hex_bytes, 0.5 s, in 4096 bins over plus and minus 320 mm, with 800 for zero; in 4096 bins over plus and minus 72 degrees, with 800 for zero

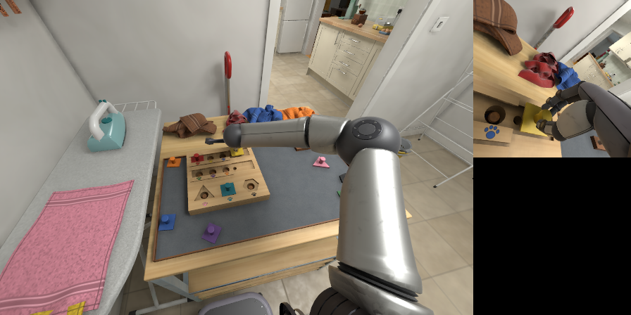R 0 469 499, -4 99 17, 24 -15 96, 13, tips 12 24 104, 20 50 106, 5 51 105, -8 36 47. Base. Head -12 47. Camera 1401, 0 73 68, 100 0 0

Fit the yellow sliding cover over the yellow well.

7F57E98208228097F8FE87F88048008008008008008008007F980B7F5800800800800800
